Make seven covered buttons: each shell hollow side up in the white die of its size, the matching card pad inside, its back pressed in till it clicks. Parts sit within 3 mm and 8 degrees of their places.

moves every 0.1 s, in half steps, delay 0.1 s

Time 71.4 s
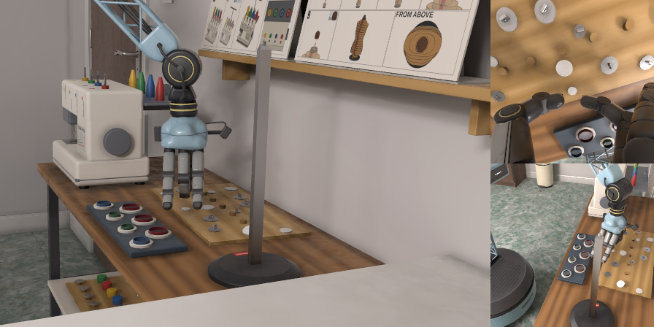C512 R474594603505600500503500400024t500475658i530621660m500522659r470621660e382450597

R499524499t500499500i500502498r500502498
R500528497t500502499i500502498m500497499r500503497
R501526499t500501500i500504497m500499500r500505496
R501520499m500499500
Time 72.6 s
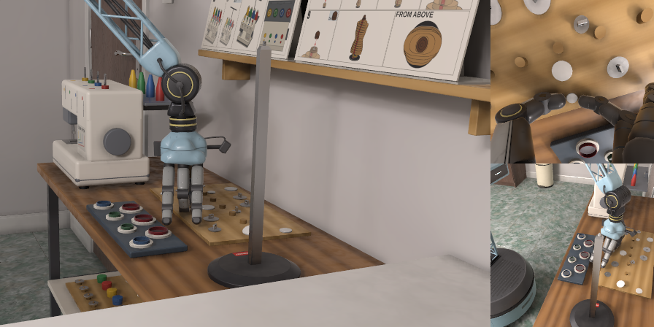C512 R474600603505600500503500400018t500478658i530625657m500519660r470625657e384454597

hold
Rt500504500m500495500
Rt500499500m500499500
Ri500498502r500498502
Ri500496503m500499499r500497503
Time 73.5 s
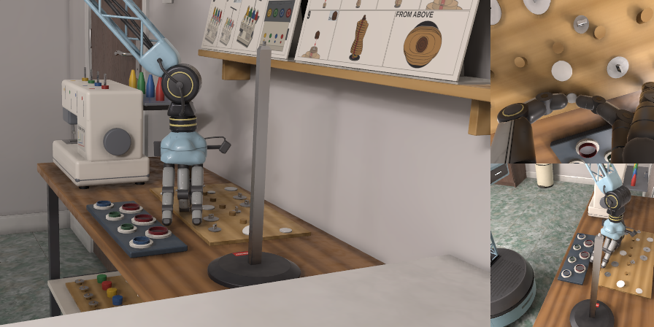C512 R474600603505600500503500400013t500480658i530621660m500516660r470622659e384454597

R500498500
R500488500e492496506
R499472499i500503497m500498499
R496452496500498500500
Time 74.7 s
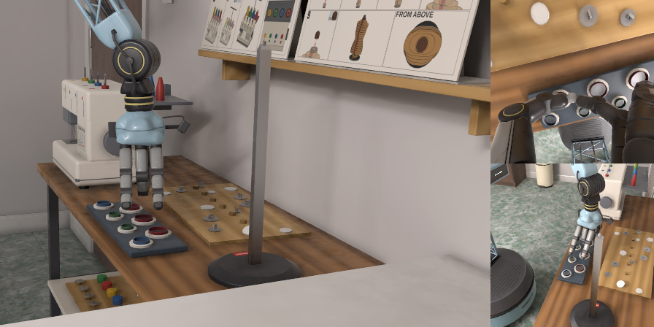C512 R448588583506600501515500401012t500480658i530616664m500516660r470622660e374426585

R454502467
R472500480
R485500489
R496500496
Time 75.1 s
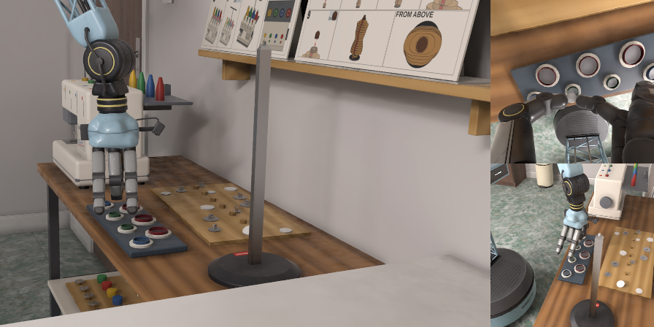C512 R439588577506600500516500401012t500480658i530616664m500516660r470622660e373423582

hold
hold
R500500500
hold
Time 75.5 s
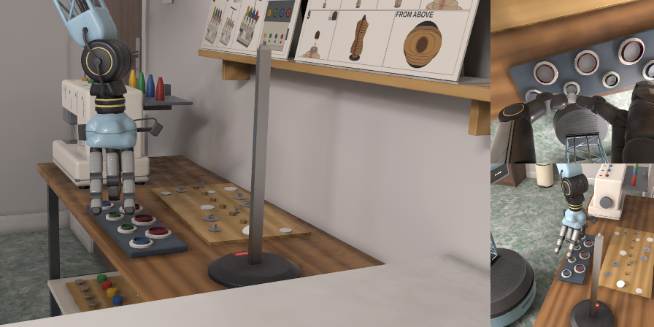C512 R439589577505600500516499401012t500480658i530616664m500516660r470622660e373423582

hold
R500504500
R500508500
R500516500
R500522500
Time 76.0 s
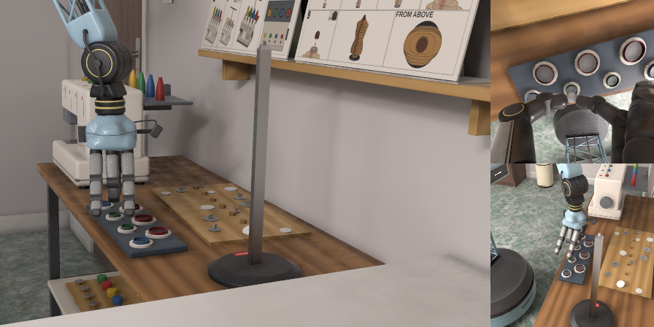C512 R439591577505600500516499401012t500480658i530616664m500516660r470622660e374424582

R499526499
R499526499
R500518500
R501510499
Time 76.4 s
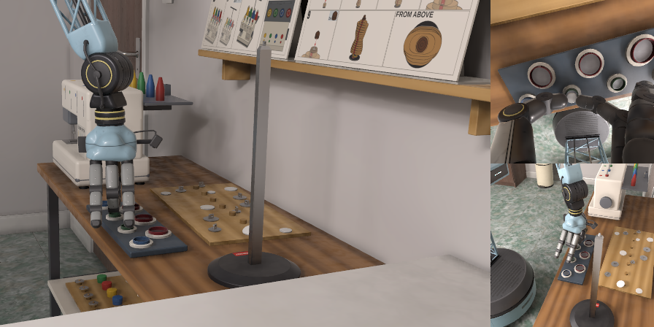C512 R439595577505600500516499401012t500480658i530616664m500516660r470622660e377427582

R500504500
hold
hold
R499500499
hold
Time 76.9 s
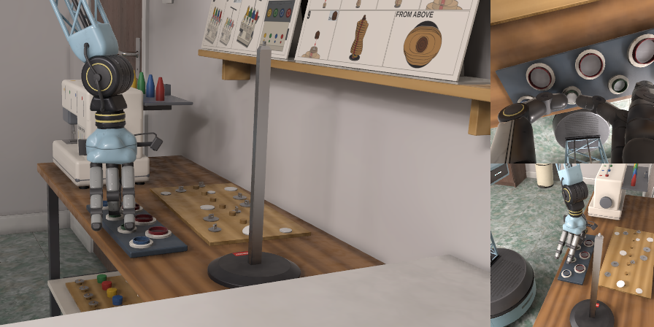C512 R439596577505600500516499401012t500480658i530616664m500516660r470622660e378427582

hold
Ri500503498m500499500
R500502500t500499500i500501500m500499500
R500500500m500501500
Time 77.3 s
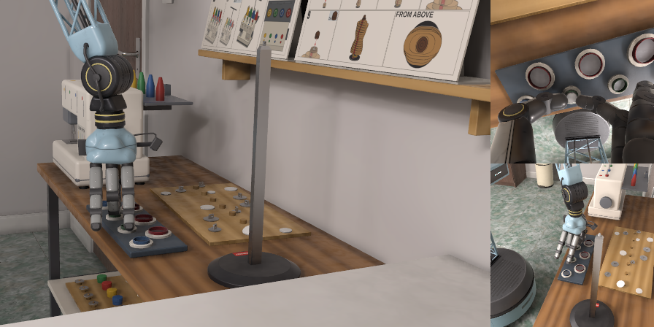C512 R439596577505600500516499401013t500480658i530617664m500516660r470622660e378428582

R500496500
R500488500t500498500i500501499m500503500
R501482501t500495500i500505496m500506500r500501499
R512474508500496500500t500492500i500506495m500509500r500502498
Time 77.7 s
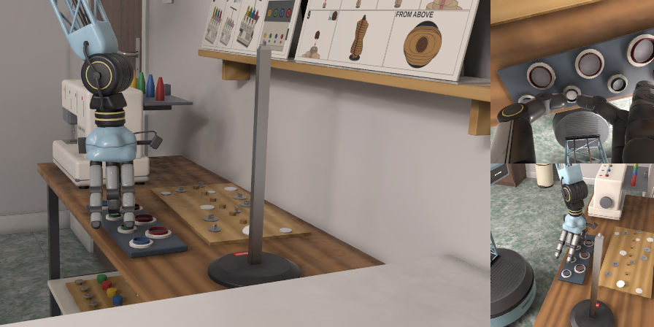C512 R439594577505600500516499401018t500478658i530616665m500519660r470622659e376426582

R528468517500494500500t500492500m500509500
R550476532500488503500i500505495r500503497
R570490545500482503500i500505496r500504496
R585502552497478503500m500501500
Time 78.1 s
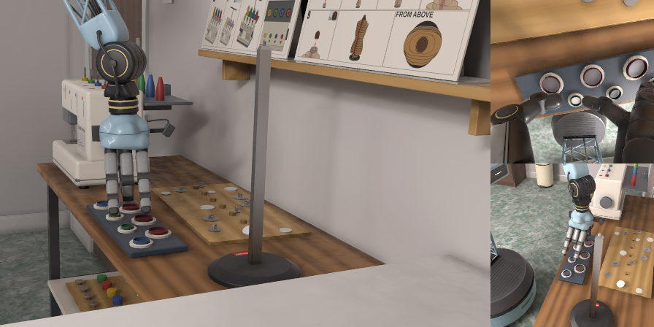C512 R452589585504600500527499404034t500471658i530620661m500528660r470621660e376428584

R588506558499474501500r500505496
R589508559499472501500i500504496r500503497
R589508557500472503500r500503497e536566517
R585506555501476501500i500504497r500501499e536566511
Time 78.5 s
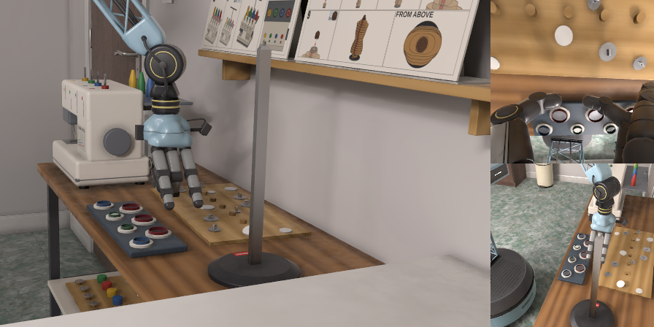C512 R468590596501600499544499410034t500470658i530622660m500528660r470624657e384442589

R579506553500480500500i500505496e536562503
R566504541500486500500i500503497e531554498
R553504531503490500500e524546500
R534502522e514528499
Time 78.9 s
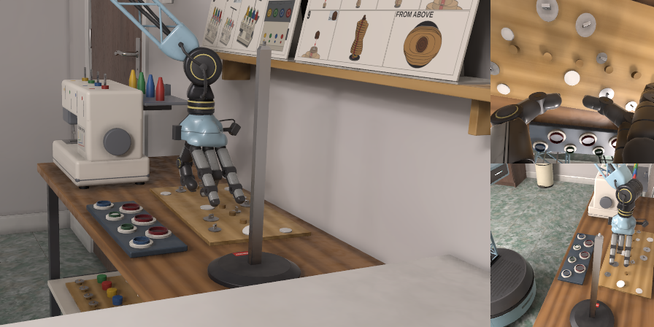C512 R484591606500600499555500417034t500470658i530623659m500528660r470625657e390455590

R520502513501498499500i500503497e510516498
R509500505
hold
R500500500
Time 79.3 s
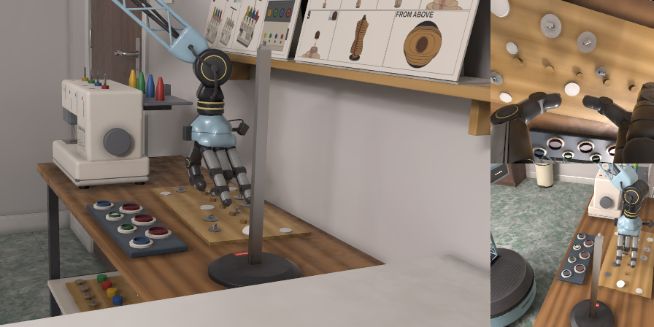C512 R485592608500600500556499417034t500470658i530623659m500528660r470625657e392457590

Ri500503497
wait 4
R500502500
R500506500
R500512497
